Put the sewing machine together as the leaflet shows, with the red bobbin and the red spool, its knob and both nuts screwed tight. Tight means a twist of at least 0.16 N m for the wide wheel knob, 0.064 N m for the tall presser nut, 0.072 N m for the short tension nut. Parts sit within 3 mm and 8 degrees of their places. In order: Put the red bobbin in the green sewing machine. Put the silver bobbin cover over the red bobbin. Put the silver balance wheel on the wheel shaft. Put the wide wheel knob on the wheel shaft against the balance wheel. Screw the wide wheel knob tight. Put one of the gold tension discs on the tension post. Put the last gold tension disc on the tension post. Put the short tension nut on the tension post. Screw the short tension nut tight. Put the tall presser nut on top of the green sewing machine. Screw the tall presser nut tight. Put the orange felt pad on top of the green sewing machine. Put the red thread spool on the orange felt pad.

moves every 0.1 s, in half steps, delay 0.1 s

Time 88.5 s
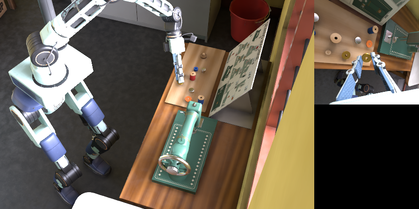C553 R514860561514583445524444421029e450741569

R490492464470474502500
R490492464473476502500
R490494466473476502500
R492492465472474501500
R492492465472474501500
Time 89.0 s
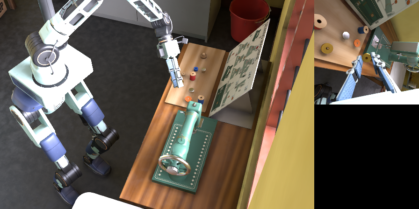C553 R512858552528567431541427446029e446740576

R490494464472474501500
R489494465472474501500
R490492466473474502500
R492492468473476502500
R492492465472474501500
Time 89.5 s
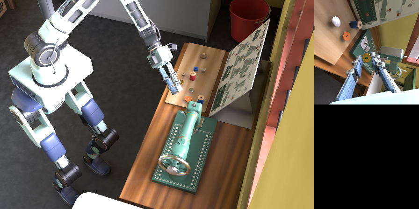C553 R509856541547547425553417481029e443743585

R490492466472474501500
R490492466472474501500
R492492465472474501500
R492492465472474501500
R490492466473476502500
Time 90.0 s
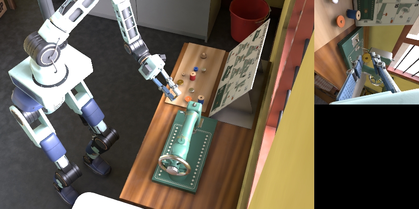C553 R507854533563530429554417513029e442748591

R490492466473474502500
R492492465472474501500
R492492465472474501500
R490492466472474501500
R492492468472474501500
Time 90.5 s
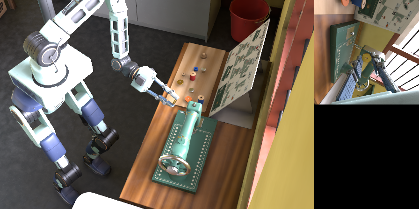C553 R505852523580513442548427549029e446763596

R492492468472474501500
R490494466472476501500
R490494466473476500500
R497492468475476501500
R505494469477478501500
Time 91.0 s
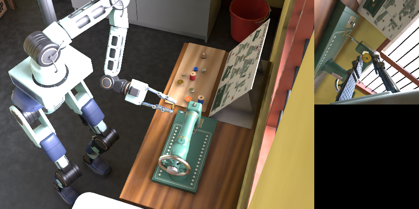C553 R502850515591503459535442574029e451780597

R519496477486486500500
R529498483
R521498492
hold
R500500500
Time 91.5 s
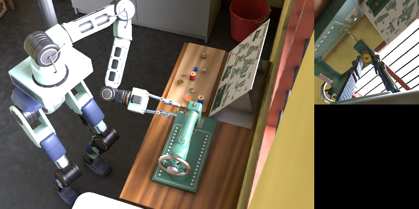C553 R507849509595499469527451583029e455789593

hold
R501502499
R504504498
R508508497
R511508497
R510506498501500501500
